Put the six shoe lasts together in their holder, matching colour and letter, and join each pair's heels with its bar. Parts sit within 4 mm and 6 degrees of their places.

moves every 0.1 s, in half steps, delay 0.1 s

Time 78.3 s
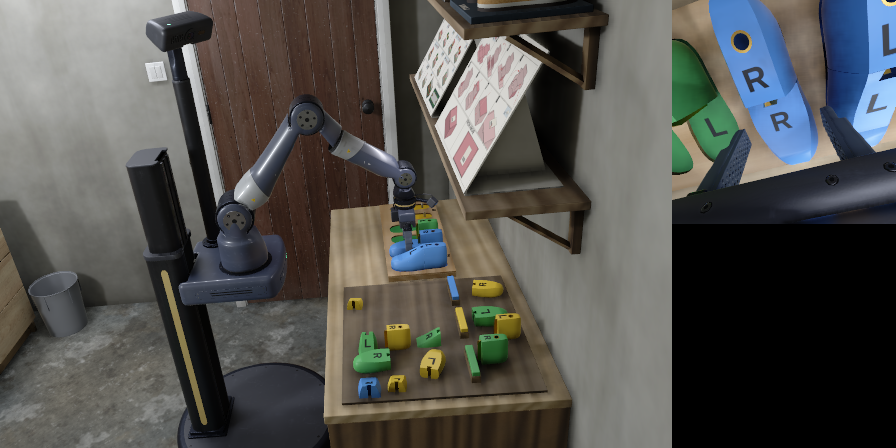C527 R533735672501600500500500400074e466625667

R490474463499512498485
R483490436499520498500
R477496413499526498500
R475498401499530496500
R473498395499532496500
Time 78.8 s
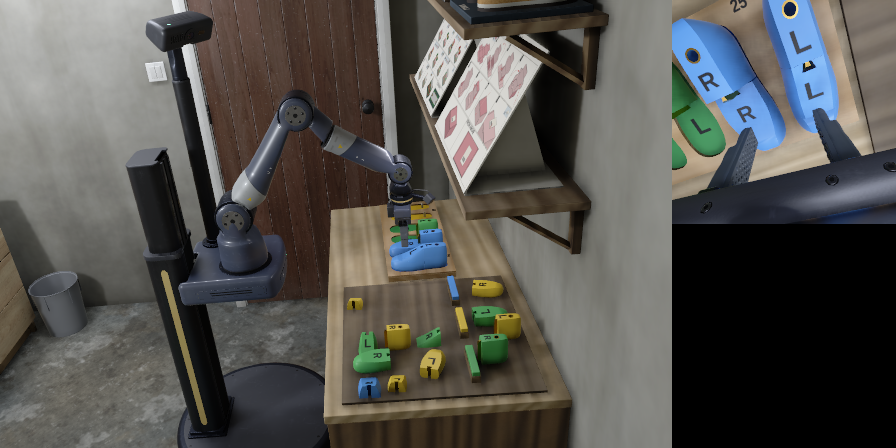C527 R529729656502600500483500401059e460619659

R473500395499534496500
R473500393499534496500
R473498395499532496500
R473498393497532499500
R473500395497532499500
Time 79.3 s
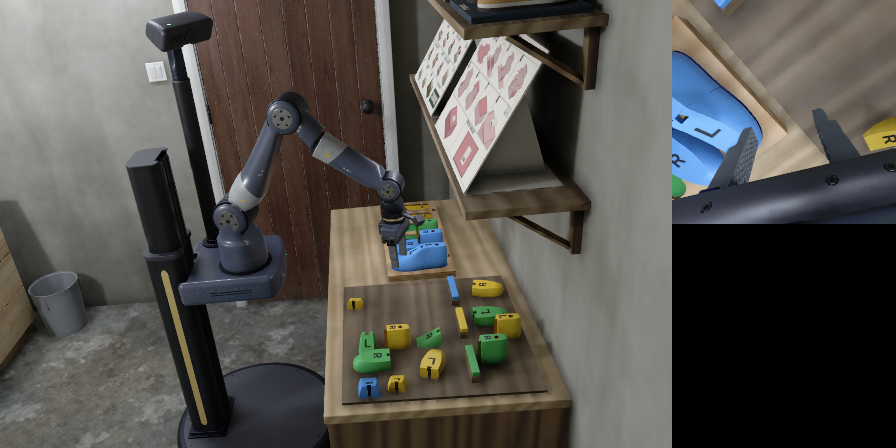C527 R523729630505600498456501410059e456618649

R473500393497532497500
R473498393497532497500
R473498393497532497500
R473500395495534497500
R473500395496534499500
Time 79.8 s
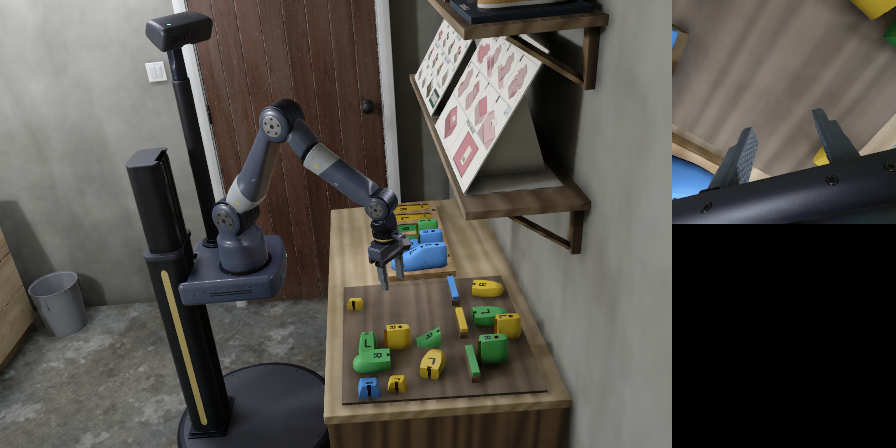C527 R515729598507600494429501429059e453620635

R473498393497532499500
R473498393497532497500
R473498395495532497500
R473500395496532499500
R473500393496532499500
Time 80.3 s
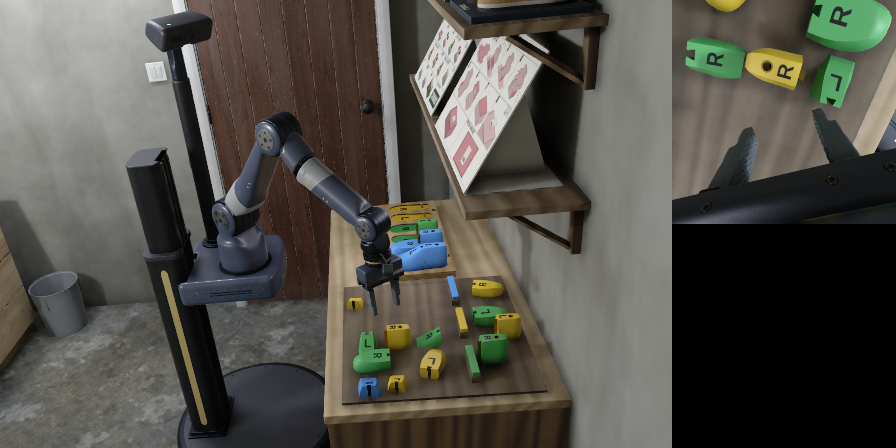C527 R508728569506599489411500454059e451626621

R473500393496534499500
R471498396496534499500
R471500396496532499500
R471502394496532499500
R473514399496530499500
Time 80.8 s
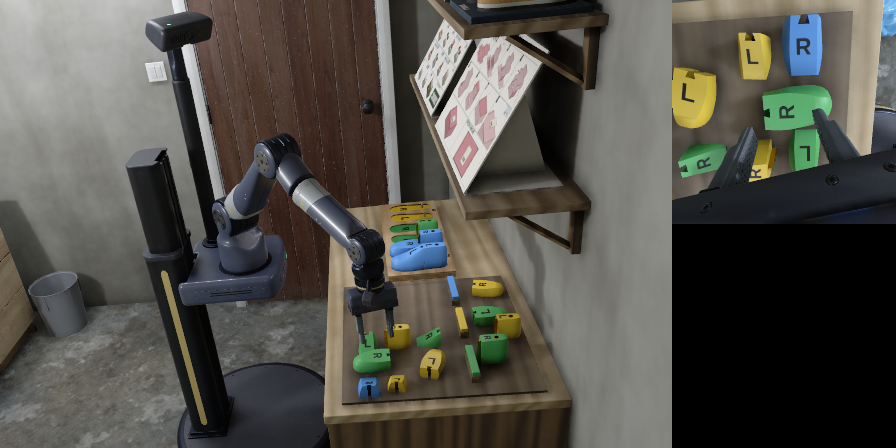C527 R500729540502599485401500484059e451637607

R475530405496530499500
R482538426496524499500
R486532452496514499500
R492520477498506501500
hold
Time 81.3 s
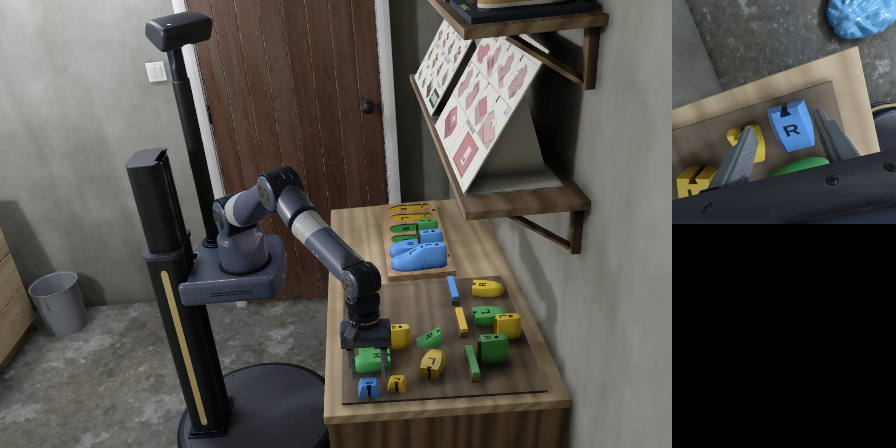C527 R494737520499598483400500505059e451651596

hold
hold
hold
hold
R501498504
hold
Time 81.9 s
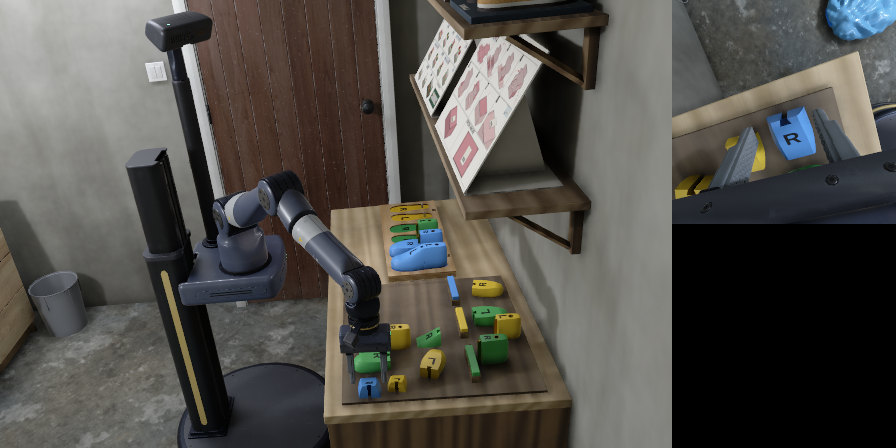C527 R495737519498598483400499506059e451651596

hold
R499498503
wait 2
R497502503499500498500
R493508504499498498500
R492522503
R496538501
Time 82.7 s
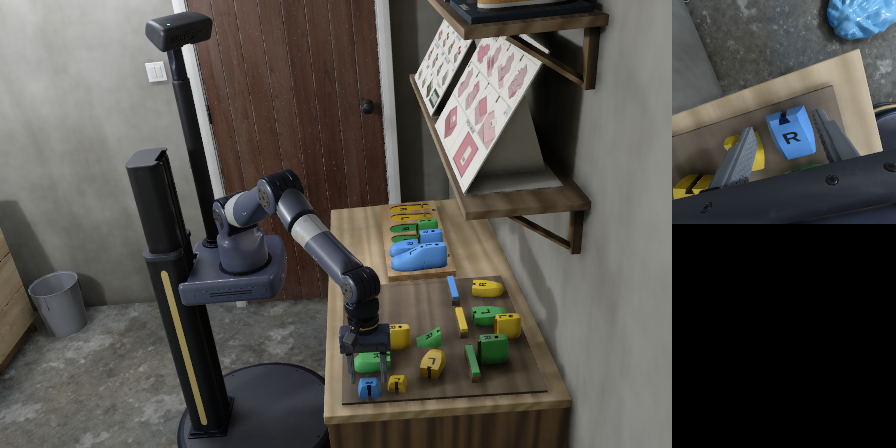C527 R494739520499598482400500505059e451651596

R497540503
R499532503
R500518500
R499510503
R499502503
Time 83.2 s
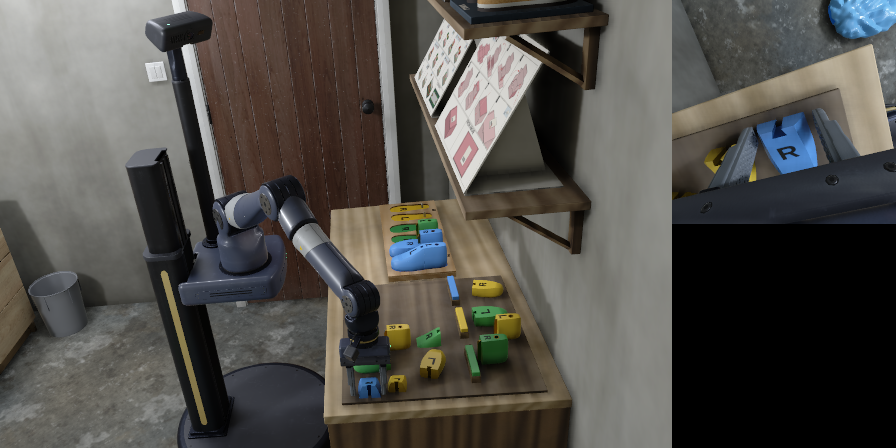C527 R494747520499598482400500505059e452654594

hold
R500498500500500500460
R498498501500500500460
R499498503500500500460
R499498503500500500490
